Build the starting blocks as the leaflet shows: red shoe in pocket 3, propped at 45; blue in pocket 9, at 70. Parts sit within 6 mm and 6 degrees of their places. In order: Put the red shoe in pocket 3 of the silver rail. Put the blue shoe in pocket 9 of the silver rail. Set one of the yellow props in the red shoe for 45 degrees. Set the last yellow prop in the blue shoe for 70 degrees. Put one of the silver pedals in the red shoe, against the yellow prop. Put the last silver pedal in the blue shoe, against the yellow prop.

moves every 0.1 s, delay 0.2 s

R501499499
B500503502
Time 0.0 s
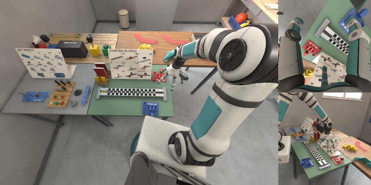C562 R557664365500600500404500528158t500410647i585472647m553573647r447573647l415472647e553536288

B500510506
B499521512
B499532519
B498541524
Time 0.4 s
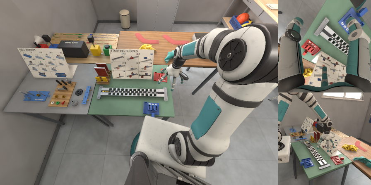C562 R556665365500600500404500528158t500410647i585472647m553573647r447573647l415472647e552536288

B498548528
B498553532
B497556534
B497558535
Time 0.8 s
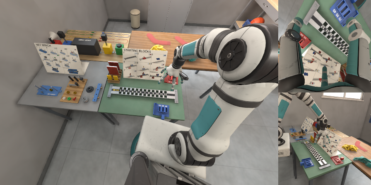C562 R557664365500600500404500528158t500410647i585472647m553573647r447573647l415472647e553536288

B497557535
B497555533
B497551530
B498545527
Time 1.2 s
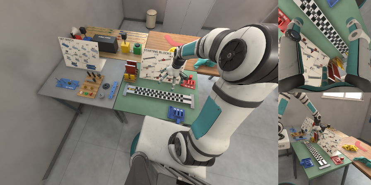C562 R557664365500600500404500528158t500410647i585472647m553573647r447573647l415472647e554536287

B499536523
R502499498 B499527517
B499517510
hold
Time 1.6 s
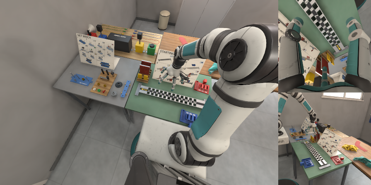C562 R558664365500600500404500529158t500410647i585472647m553573647r447573647l415472647e555535287

hold
hold
hold
hold
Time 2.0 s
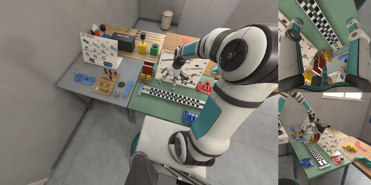C562 R557664365500600500404500529158t500410647i585472647m553573647r447573647l415472647e553536288

hold
hold
hold
R509502499t500502500i498501500m499499500r501499500l502501500
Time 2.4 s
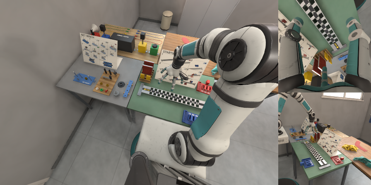C562 R557664365500600500404500528158t500410647i585472647m553573647r447573647l415472647e553536288

R520506499t500505500i495502500m497496500r503496500l505502500
R536512496500502500500t500508500i492503500m495493500r505493500l508503500
R550515493500505500500t500510500i491503500m494492500r506492500l509503500
R558516491500506500500t500510500i490503500m494492500r506492500l510503500
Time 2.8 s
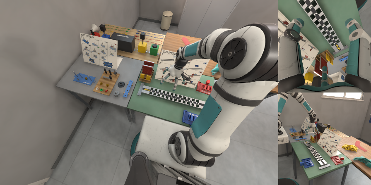C562 R565667365500600500404500530154t500415647i580474647m550569647r450569647l420474647e556537290

R561517493501506500500t500508500i490503500m494491500r506491500l510503500
R562518496501507499500t500506500i490503500m494491500r506491500l510503500
R562518499500507499500t500505500i490503500m494491500r506491500l510503500
R562519502500507499500t500506500i496501500m498497500r502497500l504501500
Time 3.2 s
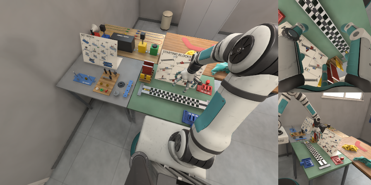C562 R590675363499600500408499539129t500426647i568478647m542558647r458558647l432478647e567541294

R561520505500507499500t500507500i496501500m497497500r503497500l504501500
R560522509500507499500t500503500i499500500m499500500r501500500l501500500
R559523511500507499500t500503500i488504499m492489499r508489499l512504499
R558523513501506499500t500498500i500500499m500499500r500499500l500500499
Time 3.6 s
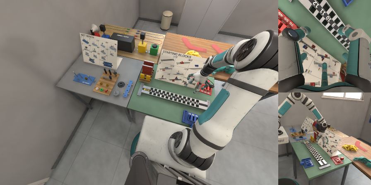C562 R617684365499600499412500548116t500434647i563480647m539553647r461553647l437480647e581550302

R557524515501506499500t500501500i499500500m500499500r500499500l501500500
R556525517501507499500t500503500i503499500m502503500r498503500l497499500
R554527519500507500500
R552529521500507500500
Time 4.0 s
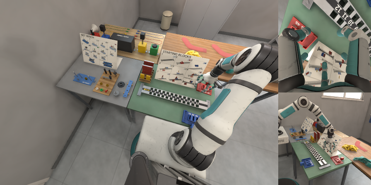C562 R641695371500600500417500556112t500434647i560480647m537551647r463551647l440480647e595567309

R549531521501507499500
R541531518501505499500
R531529515501504499500
R518522510
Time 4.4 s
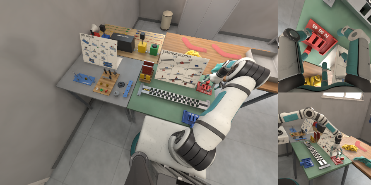C562 R662709380499600500423499564111t500436647i560480647m537551647r463551647l440480647e606592314

R508514505
R502506502
hold
hold
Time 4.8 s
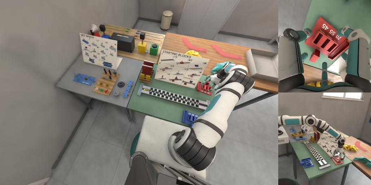C562 R668716383499600500424499565111t500436647i560480647m537551647r463551647l440480647e609604316

hold
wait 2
R498498499
hold
R499498499
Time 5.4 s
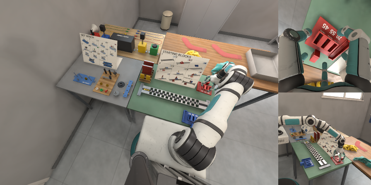C562 R668716383500600500424500565111t500436647i560480647m537551647r463551647l440480647e609603316

hold
hold
R499508498t500503500i497501500m498497500r502497500l503501500
R499516498t500507500i493502500m496494500r504494500l507502500
R499519498t500510500i490503500m494492500r506492500l510503500
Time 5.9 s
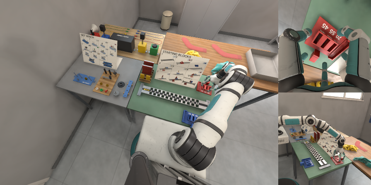C562 R667716383500600500424500565111t500437647i560480647m537551647r463551647l440480646e609604316

R499515499t500511500i489504500m493491500r507491500l511504500
R499510499t500511500i489504500m493491500r507491500l511504500
R499506499t500511500i489504500m493490500r507490500l511504500
Rt500500499i489504500m498497500r507490500l511504500
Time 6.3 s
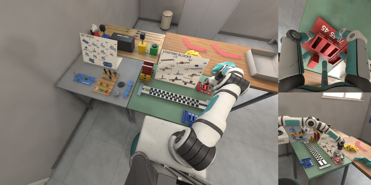C562 R667724382500600500424500565089t500448647i549484647m531542647r469542647l451484647e609610316

Rt500499499i489504500m501500500r507490500l511504500
Ri489504500r507490500l511504500
Ri489504500r507490500l511504500
Ri488504500r503496500l512504500
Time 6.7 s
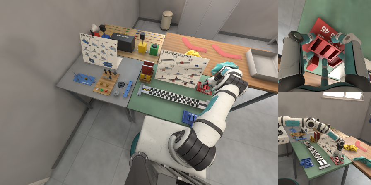C562 R667725383500600500424500565078t500449647i537488647m529541647r477531647l463488647e609610316

Rt500503500i496501499m497496499r503496498l504500499
Rt500510498i487504493m490487496r509489493l512502494
Rt500517496i478507488m485480493r514481489l521505488
Rt500519495i475508487m484478492r516480488l524507487
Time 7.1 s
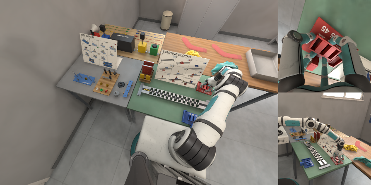C562 R667725383500600500424500565075t500449647i533490648m530541647r479527647l468491648e609610316

Rm485479493r516483490l523506489
Rm486478493r516486490l521503490
Rr517486491l521501491
R500497499
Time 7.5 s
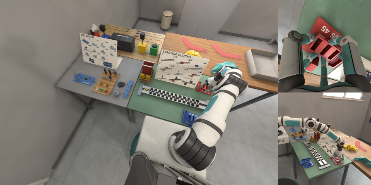C562 R667725382500600500424500565070t500451646i532490646m528540646r479523646l470494645e609610316

R499491497
R499483494r518487490l521500491
R496472483
R490465470i476507488l521499491
R482464463500499500500
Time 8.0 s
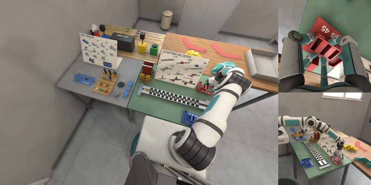C562 R666720379500600500424500565070t500451646i532490647m529539646r480523646l470493645e609601314

R475469460r518488490
R468474460500499500500
R461476461500498500500r519489490l521498491
R454479465
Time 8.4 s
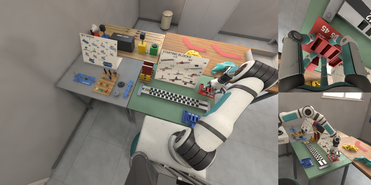C562 R657707363501600501424500564070t500451646i532490647m529539646r480523646l470493645e605576307

R449483468499499501500
R445487472499499501500i476508489r518489491l520497492
R443490476500498501500
R442493480
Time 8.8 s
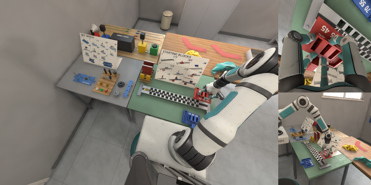C562 R636701349501600500422500563070t500451646i533489647m529539646r481523646l471493645e594558301

R441496483499499501500i475508488m485478492r519490491l520496492
R440498486499498501500
R440500489
R440501492500499500500i476508488m484479492l520495492
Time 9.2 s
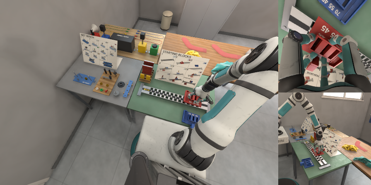C562 R610700342501600500421500561070t500451646i533489647m529539646r481523646l471493645e582549299

R440503494500499500500
R440505495500498501500t500519495l520494493
R440507497
R440509499501499501500i475508488m484478492r519491492l519493493
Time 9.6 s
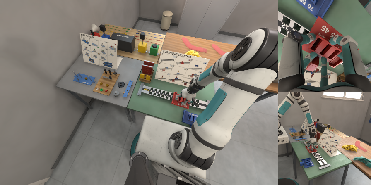C562 R585702339501600500419501559070t500451646i533489647m529539646r481523646l471493645e570546301

R441511501501499501500
R442513502500498501500
R443515504
R448518505
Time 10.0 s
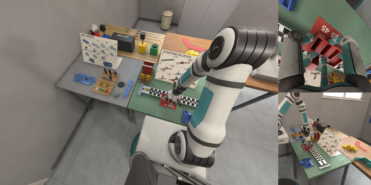C562 R559707339501600500418501558070t500451646i533489647m529539646r481524646l471492646e556548307

R457519505r520492491l519492492
R471517504501499501500
R485513502
R495508500
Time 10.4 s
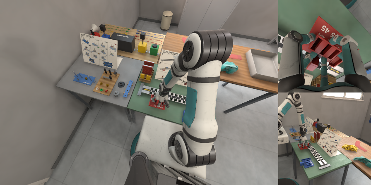C562 R541716341501600500418501557070t500451646i533489647m529539646r481524646l471492646e544555314

R499502500
R500498500500500501500
hold
Ri476508489r520493492l519492493
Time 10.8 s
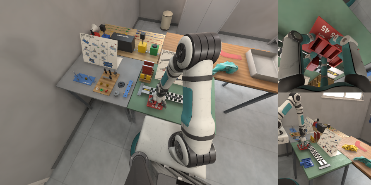C562 R539718342501600500417500556070t500451646i533489647m529539646r481524646l471492646e542557316

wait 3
R502498499
hold
Rt500519494m483478491r520494492l518492493
R501497499
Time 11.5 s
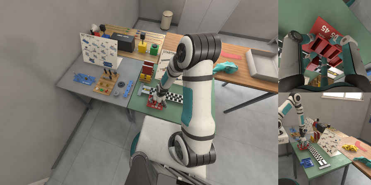C562 R539718342500600500417500556070t500451646i533489647m529539646r481524646l471492646e543557316

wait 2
R501498500
R501499501501501501500
R502500501
R502500500501501500500
R501501500
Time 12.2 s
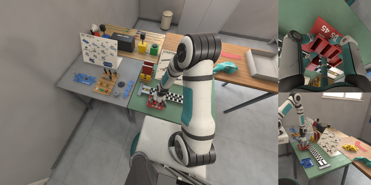C562 R540719342500600501418499557070t500451646i533489647m529539646r481524646l471492646e543558316

R500502500
R500503499
R500503499
R501503499
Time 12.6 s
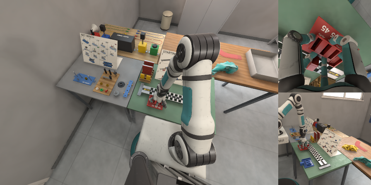C562 R540721343500600501418500558070t500451646i533489647m529539646r481524646l471492646e543559318

R501503499
R501503499
R500503499
R500503499
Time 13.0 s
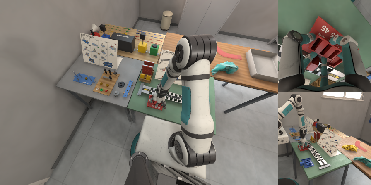C562 R540723343500600501418500558070t500451646i533489647m529539646r481524646l471492646e543561319

R500502499
R501500499
Rm490474492r516492493l515498494
Rm493473492r514491493l514501494
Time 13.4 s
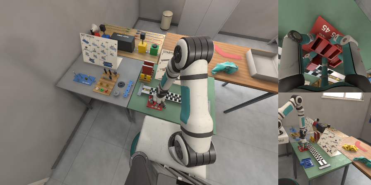C562 R540725343500600501418499558069t500451645i535489647m524541645r484526646l472488646e543563320

Rm494472491l514502494
R500501497t500513497i480506492m494481495r509493496l510501496
R500500497t500504499i494502498m498494499r503498499l503500499
Rt500499500i500501500m500501500r500501500l500499500
R500498497i501500500r500501500l499499500
R501496497r500501500
R501492497t500499500i501500500m501500500r500501500l499499500
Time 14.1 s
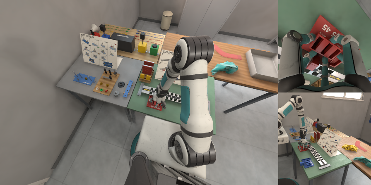C562 R540725343500600501418499558071t500450645i537488648m525543646r483526646l471488646e543563320

R501485497t500497500i503499500m502502500r499503500l498498500
R504473496500501500500t500493501i507497500m506505501r494508500l490497500
R511465494500503500500t500490501i513495499m509506501r489513500l484497500
R528470486500507500500t500488501i516494499m510507501r486516500l479496500
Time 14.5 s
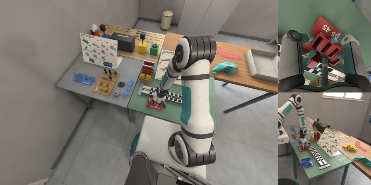C562 R540720343500600501418499558076t500448645i539488648m526544646r482528646l469487646e544557316

R544480478499511500500t500488500i516495499m509508500r486517500l479495500
R555491473499514500500i512496499m507506500r490513500l484496500
R559498470500516500500t500496500m504503500
R561502469500516500500t500499500i503499500m501500500
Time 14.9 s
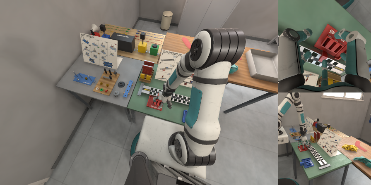C562 R554709336500600501426500567109t500434647i556482647m537553647r467546647l447482647e556548308

R561503468500516500500t500501500m499499500
R560505468499516499500t500503500m499498500
R560505468499516499500t500503500m498498500
R561505468500516499500t500503500
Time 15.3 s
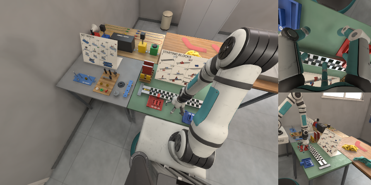C562 R579710323499600501444499583116t500432646i560480647m539554647r463551647l440480646e574548303

R560505468500516499500t500503500
R553506471500514500500m499499500
R543506476500510500500
R530507484500506499500m500499500
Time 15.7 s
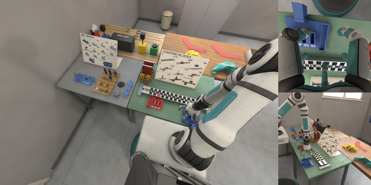C562 R604713310500600500465500594112t500436646i560480647m538552647r463551647l440480646e593551294

R516507490
R506504496
hold
hold
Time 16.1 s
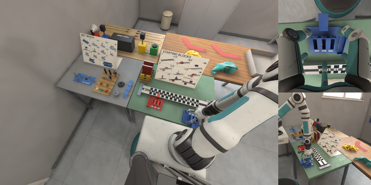C562 R615716305500600501472499596111t500437646i560480647m537551647r463551647l440480646e599554291

hold
R500500499
R500502499t500502500i498501500m499499500r501498500l502501500
R500509500t500505500i495502500m497496500r503495500l506502500
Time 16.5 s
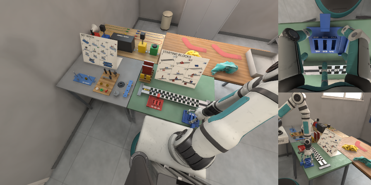C562 R615716304500600500472500596111t500437646i560480647m538551647r463551647l440480646e599554291

R500517500499500500500t500508500i492503500m495493500r505492500l509503500
R499519500t500510500i490503500m493491500r506491500l511504500
R499516500t500511500i489503500m493491500r507491500l511504500
R500510500t500512500i489503500m493490500r507491500l511504500
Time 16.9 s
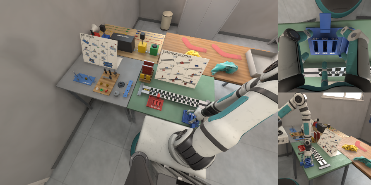C562 R615721305500600499472501596099t500443646i555482647m534547647r466546647l446482646e603559294

R500505499t500512500i489504500m493490500r507490500l511504500
R499502499t500511500i488504500m500501500r507490500l499500500
Rt500511500i488504500r507490500
Rt500511500i488504500m500501499r507491500
